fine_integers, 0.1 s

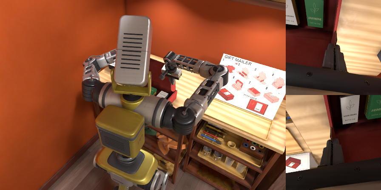R 486 -30 185, 25 -4 -97, 9 100 -2, 2. L 525 193 185, 25 -4 -97, 25 97 2, 2. Base. Camera -528 -335 1036, 66 33 -67, 44 -90 -2
48613,-3002,18494,1268,28852,-387,173,52512,19254,18500,3731,28631,-170,173,0,0,0

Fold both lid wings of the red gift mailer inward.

47873,-2297,17583,2925,27438,-360,2,51649,18899,17489,1840,27538,-499,33,-4,-2,-2
